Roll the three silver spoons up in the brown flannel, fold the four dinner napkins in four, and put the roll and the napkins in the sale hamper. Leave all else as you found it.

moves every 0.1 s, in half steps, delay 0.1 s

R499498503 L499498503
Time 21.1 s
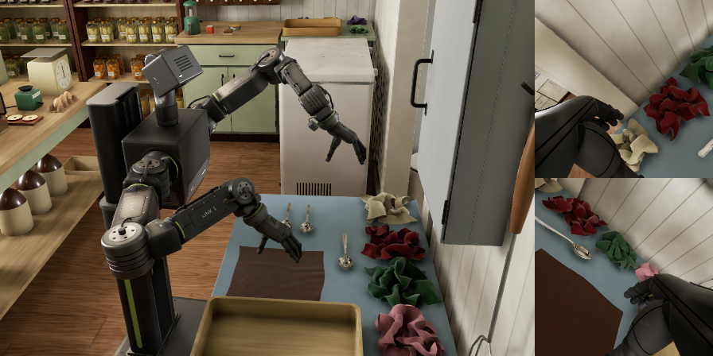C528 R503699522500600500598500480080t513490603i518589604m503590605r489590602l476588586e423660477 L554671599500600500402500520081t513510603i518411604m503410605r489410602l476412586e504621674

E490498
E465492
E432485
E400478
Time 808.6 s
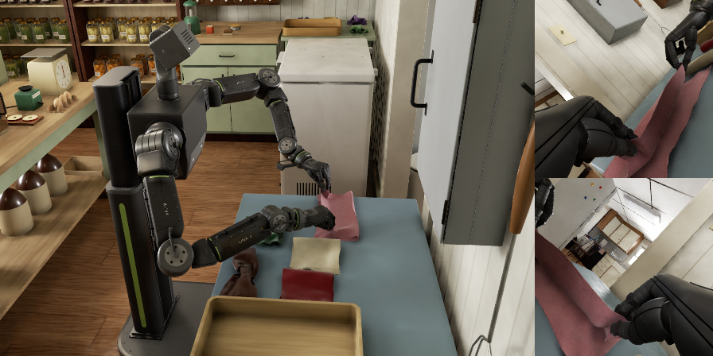C528 R542719581554581523575441531000t513535605i521544606m505541605r491536547l482535542e435706530 L544719640539581456446559560000t513464606i522458606m504459607r492464547l482465543e495654732

R486508502500506498500 L490510503496498497500
R478514503500510498500 L486516504493498495500
R476516501499512496500 L484516504493498493500
R476516501499514496500 L484516504493498493500
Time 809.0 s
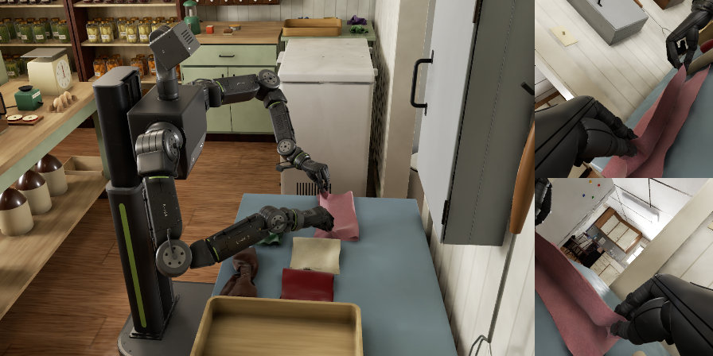C528 R540720581555581521575441529000t513535605i521544606m505541605r491536547l482535542e432708532 L543720640541580455447561559000t513464606i522458606m504459607r492464547l482465543e495656732

R478516501501514496500 L486516504495498495500
R480514501502512498500 L486516504496498497500
R482514502502510498500 L488514504496498497500e491528505
R486512502500510498500 L490512503e489528508
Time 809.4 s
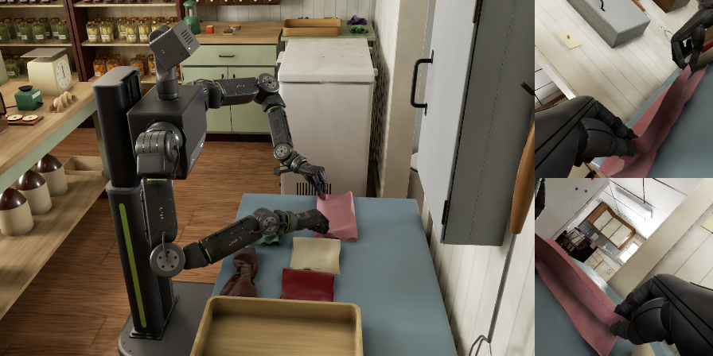C528 R537722582558579518576439524000t513535605i521544606m505541605r491536547l482535542e427713537 L541722640543577453448564557000t513464606i522458606m504459607r492464547l482465543e494660733

R488508502 L492510503498498498500e489526508
R492504501
hold
hold
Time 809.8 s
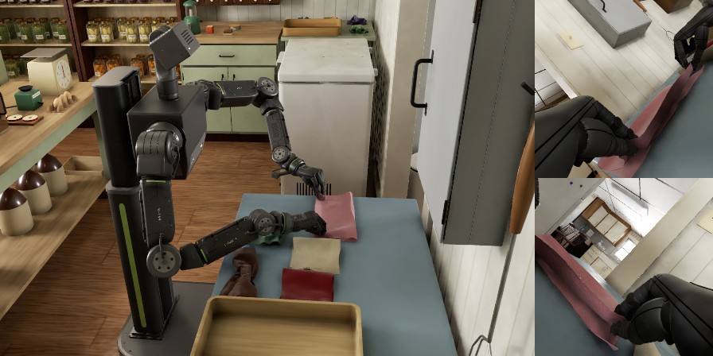C528 R535724582559579515576439520000t513535605i521544606m505541605r491536547l482535543e424716541 L540724641545576452448565555000t513464606i522458606m504459607r492464547l482465543e492664734

hold
hold
R496498501499502508500t500512496i498493498m500496498r500500501l500500501 L498498502
R496498501496504519500t500507497i499496498m500499498r500499503l501499503
R496498501494508529500t499497499i500505500m501507500r500498507l501498505 L497498504502502500500
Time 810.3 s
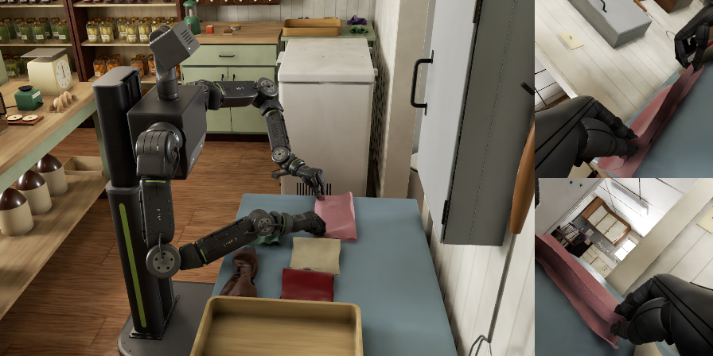C528 R535724582559579515577439520000t513534605i521545606m505541605r491536547l482535543e424716541 L540724641545576452448565555000t513464606i522458606m504459607r492464547l482465543e492664734

R494498501493510537500t499500499i499500499m501503500r500499504 L497498504502502502500
R494498501491510541500t499495500i499508500m501509501 L495500507504504501500
R492498503492512543500t499498500i500507500m500503501r500500502l500500501 L495498507504504503500
R492498501491512541500t499493500i500510497m500507500l500500501 L495498507504506503500
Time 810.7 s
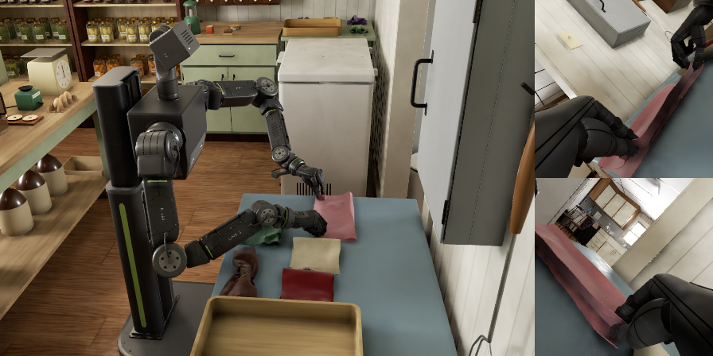C528 R534724582545589510587453518001t513532605i520546607m506546605r492534552l482533547e429716541 L540724641544576453448565556000t513464606i522458605m504459607r492464547l482465543e492663735

R490498503493510539500t500499500i500501499m500501500 L497498506505506505500
R492498501494510533500t500495500i500503500m500505500r500500502l500500501 L497498506509508507500t500489496i497505498m501505497r500500501l500500501
R492500501496510529500t500497500m500503500l500500501 L497498504513512508500t500494498i498503499m501503498r500501502l500501502
R492500501497510525500l500500501e536490501 L499498504518516514500t500503499i499496500m501495499r500502507l501502506
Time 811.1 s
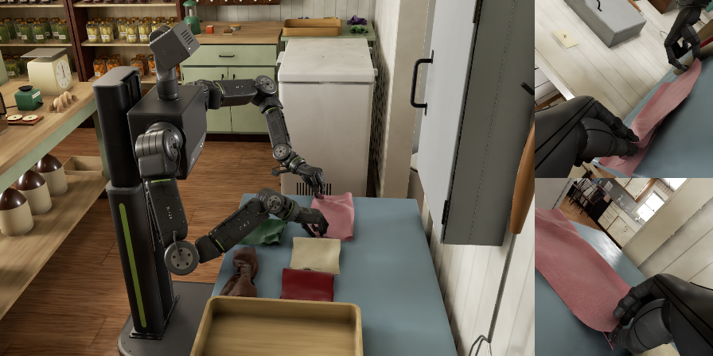C528 R533725582526596504595473514011t513528605i520552605m506551605r492534554l482533548e437715542 L540724643541579454448562559000t513464606i522458605m504459607r492464547l482465543e491662736

R492500501497510521500e534486496 L498498502522518517500t499500499i499499500m500500499l500501504
R492500499498510518500t500499500i500501500m500501500e529482488 L499498504527520521500t499503498i499495499m500495498l500501502
R490502499498508514500e522482487 L499496504529522520500t500499498i499497499m500498499r500501502l500500501
R490500499500506512500e518482486 L499496506529522518500t500505498i499489499m501492499r500500502l500500501
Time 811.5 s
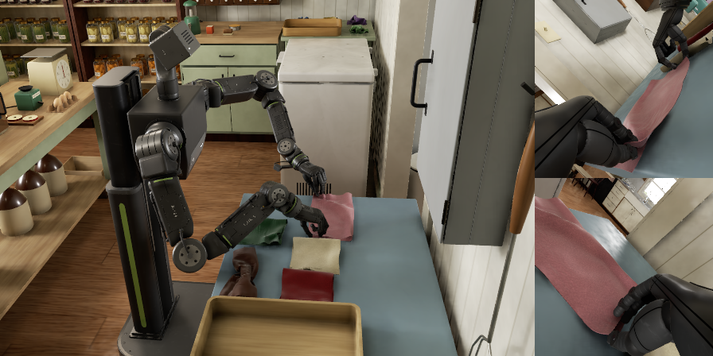C528 R531725582515599502598485510017t512525605i520554606m506554605r492534555l482533549e442713542 L539725643530586459450551570000t512467605i520457606m505456605r492466554l482466548e493656735

R488500500499504508500e514484484 L499496506524522515500t500503500i499492499m500496501
R490498497499504506500e510484481 L499498508520520512500t500508501i500491500m500493501r500500501l500500501
R488500498499502506500e508484481 L497500510515518508500i501497501
R488500498e505482479 L496502513513518506500t500506501i501497501m500495500
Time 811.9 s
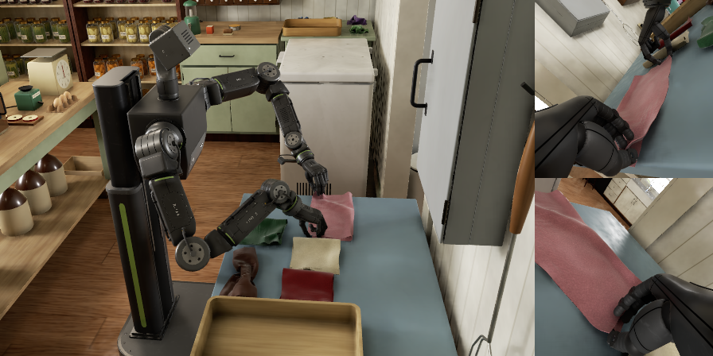C528 R530725582509600501599491507018t512524605i520555606m506555605r492534555l482533549e444711540 L539725644518593468455537581010t512471604i519447604m505450605r492466556l481466549e496648731

R488500498e503482479 L496504515511516505500
R486500500e501482478 L494504515508516503500t500503500i500498500m500497500
R486498498e499482478 L494504515506514503500
R484498498e497482478 L494502517506512501500
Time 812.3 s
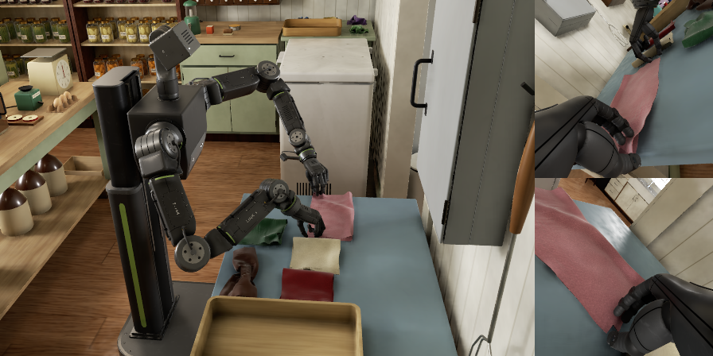C528 R528726581507600500600493506018t512524605i520555606m506555605r492534555l482533549e444708536 L538726647513595473461530587019t512476605i520444605m505445605r492466556l482467549e495647732

R484498498e497482478 L492502517504512501500
R484498498e497482478 L490500517504510501500
R484498498t500499500i500501500m500501500e499480478 L490500517502510502500
R484494498e499480478 L492500517502508500500
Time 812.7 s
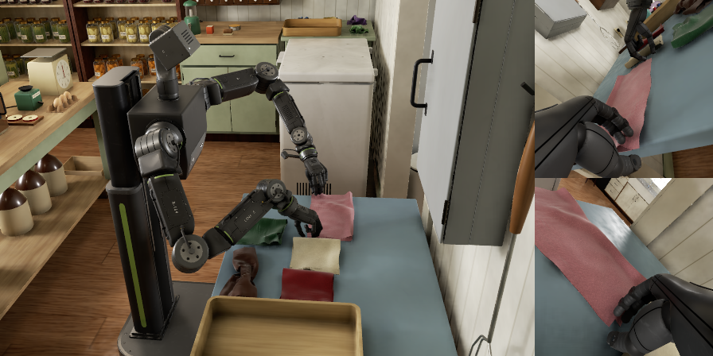C528 R526725581507600500600493506018t512524605i520555606m506555605r492534555l482533549e444705533 L537726649510596475466527590022t512478605i520443605m505444605r492466556l482467549e494649734

R484490500500498498500t500498500i500501500m500501500e499478476 L492498517500508500500t500501500i500499500m500499500
R484482500501496496500e497474474 L490494519496508501500e475530527
R484474500501492494500i500501500m500501500e496470470 L491484521492508499500t500502500i500498500m500498500e466538535
R486468500501490492500e496468468 L491474525485508496500
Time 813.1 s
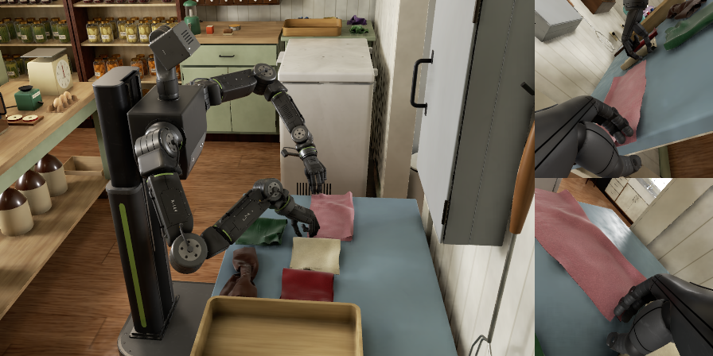C528 R524724581508600500599492507020t512523605i520556606m506556605r492534555l482533549e443702529 L536726652509596474471527592023t512478605i520443605m505443605r492466556l482467549e491651737

R486466500501490492500t500499500i500502500m500502500e496468470 L491466527481508494500t500503500i500498500m500498500
R488468500501490494500 L493464525479506493500
R490474499501492494500 L495466523481504492500
R494482499
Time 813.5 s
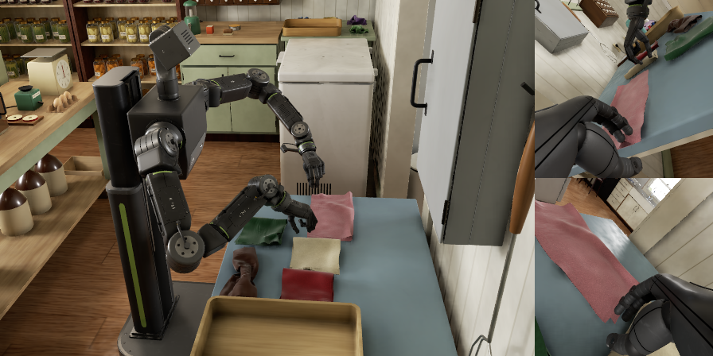C528 R522720581512599501599488512023t512522605i520557606m506557605r492534555l482533549e442697525 L535722655509594466475535590027t512481604i520441605m505441605r492466556l482467549e484658743

L497486508492502497500
hold
hold
hold
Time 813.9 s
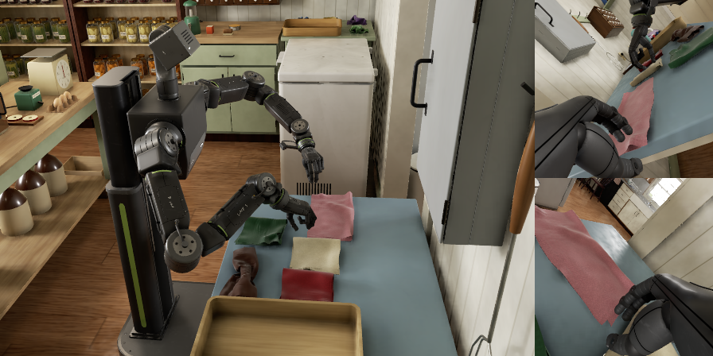C528 R521718581514599502598486514023t512522605i520558606m506558605r492534555l482533549e442696523 L535719657511591461477541588028t512481604i520440605m505441605r492466556l482467549e481660746

hold
R509498509500498502500t501498500i500502500m500502500 L504502503496502499500t501502500i500498500m500498500
R520496517500496502500e534496510 L511504509490506499500
R534494532499492504500t500496500i500504500m500504500e554488515 L520508514481508496500t500503500i500497500m500497500e489552495
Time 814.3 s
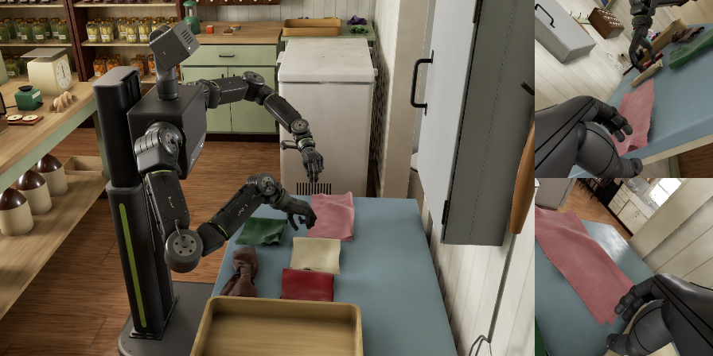C528 R522717581514599502598486514024t512521605i520558606m506558605r492534555l482533549e442696523 L535719657511591460477542588029t512481604i520440605m505440605r492466556l482467549e481661746

R545494538499492504500t500498500i500501500m500501500e569480517 L525512519477512497500t500502500e489566491
R552492546499490506500t500495500i500504500m500504500e578476524 L529514520473512495500t500503500i500497500m500496500e490574485
R557492549499490506500t500498500i500501500m500501500e582474528 L531516518471514494500i500498500m500498500e491576477
R557492551499490506500t500495500i500505500m500505500e581470532 L530516516471512494500t500504500i500497500m500496500e498574472
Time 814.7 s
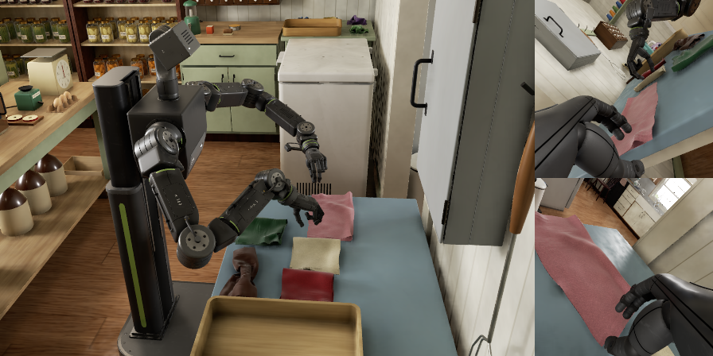C528 R528717586511599502598489518030t513518605i520561606m506561606r492534555l482533549e451694526 L539720659510586451483550585035t513484604i520437605m505437605r492466556l482467549e479669745

R557494551499490506500t500498500i500501500m500501500e579466532 L530516510471510494500t500502500m500498500e504570465
R553494548499490506500t500495500i500505500m500505500e573464531 L527516505475510495500t500503500i500497500m500497500e509562461
R546494544499492506500t500498500i500501500m500501500e564464530 L526518497477510497500e512558456
R537500537499494506500t500496500i500504500m500504500e552474529 L525518491479508497500t500503500i500497500m500497500
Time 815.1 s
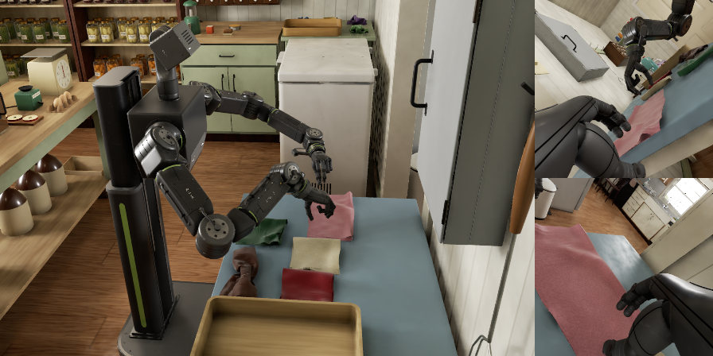C528 R537716594507600502597493523038t512514605i520565606m506565606r492534555l482533549e463689531 L543723661508578438489563577041t512487604i520434605m505433605r492466556l482467549e479680741

R533506534499494506500t500498500i500501500m499501500 L524520485480508499500m500498500
R526516533499496506500t500497500i500503500m499503500 L522520481480508499500t500503500i500497500m500498500
R524524531499496504500 L521518477482508498500m500498500e522546439
R522528529499496504500t500498500 L519518475484506498500t500503500i500498500m500498500e520542439
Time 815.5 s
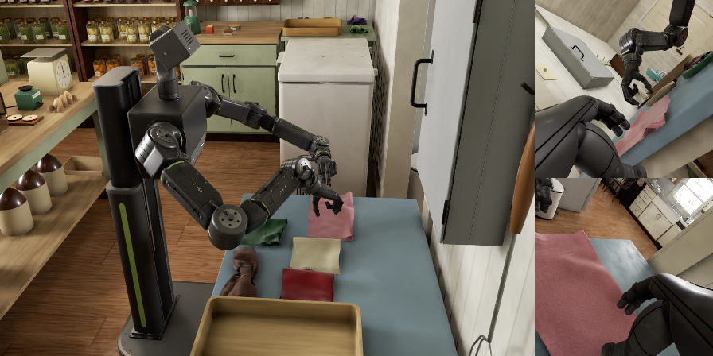C528 R542717600503600501596497527044t512511605i520568606m505568606r492534555l482533549e471686535 L547725659506570429494571570047t512490604i520431605m505431605r492466556l482467549e482687733

R519530526499496504500t500498500i500502500m500502500 L517516476486506498500i500498500m500498500e518538439
R515528520 L513514478488504500500t500502500i500498500m500498500e515530448
R510524517 L508510483490502499500t500502500m500498500e513524458
R506516511500498502500 L504506487
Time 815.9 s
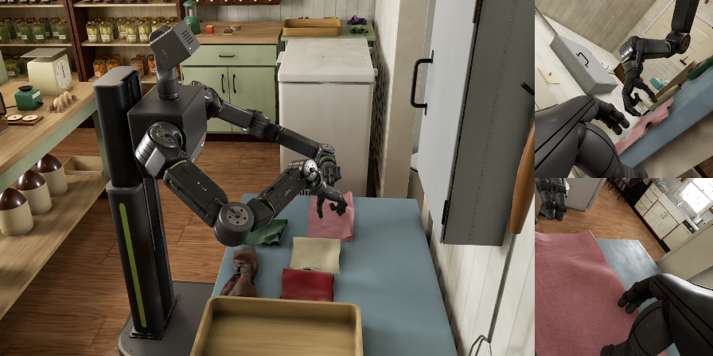C528 R546722604501600500596499528049t512508605i520570606m505570606r492534555l482533549e474687540 L550728655504564423497577564052t512493605i520428606m505429605r492466556l482467549e485693725

hold
hold
hold
hold
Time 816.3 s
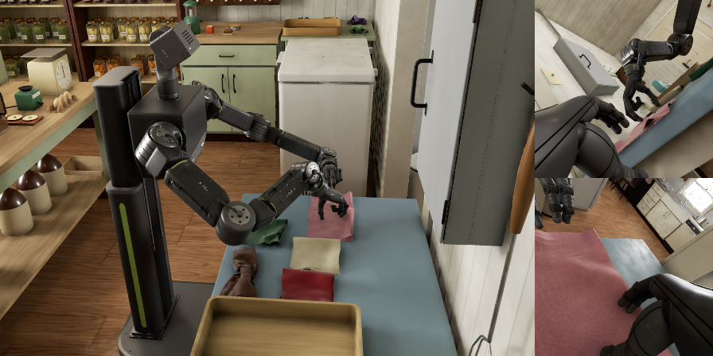C528 R547724606500600500596500529050t512508605i520570606m505571606r492534555l482533549e474688542 L551729653504562421497579562054t512494605i520428605m505427605r492466556l482467549e485695722

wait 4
R498500498
R498502498
R498504498
R498506498
R498508500
R498508500
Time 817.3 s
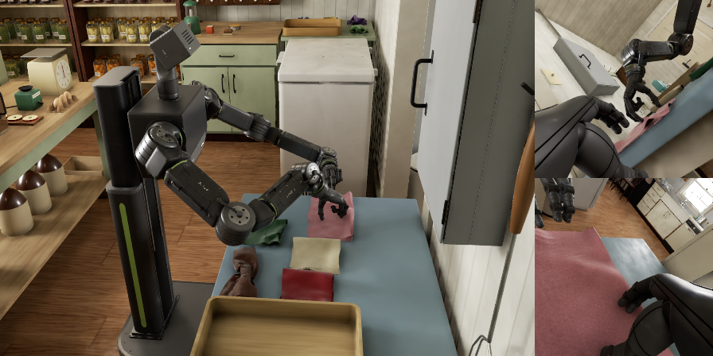C528 R547724605500600500596500529050t512508605i520570606m505571606r492534555l482533549e474688542 L551729653504562421497579562054t512494605i520428606m505427605r492466556l482467549e485695722

R498508500
R498506500
R498506498
R498506498
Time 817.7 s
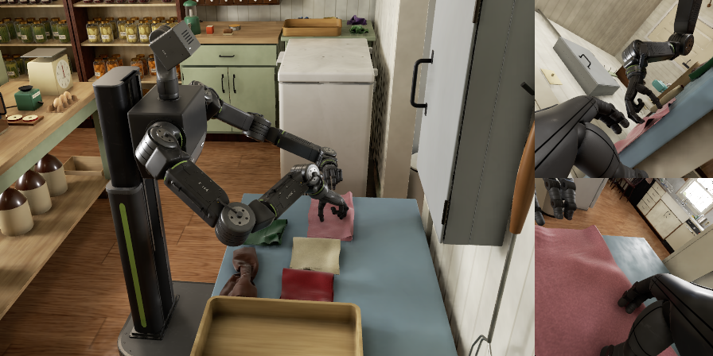C528 R547726606500600500596500529050t512508605i520570606m505571606r492534555l482533549e474689542 L551729653504562421497579562054t512494605i520428605m505427605r492466556l482467549e485695722

R498508498
R498508500
hold
R498498498
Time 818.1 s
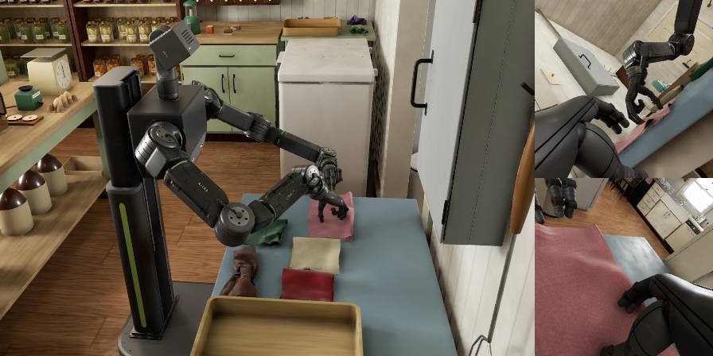C528 R547726606500600500596500529050t512508605i520570606m505571605r492534555l482533549e474689542 L551729653504562421497579562054t512494605i520428606m505427605r492466556l482467549e485695722

Rt501500500m501500500
Ri500500499
hold
hold
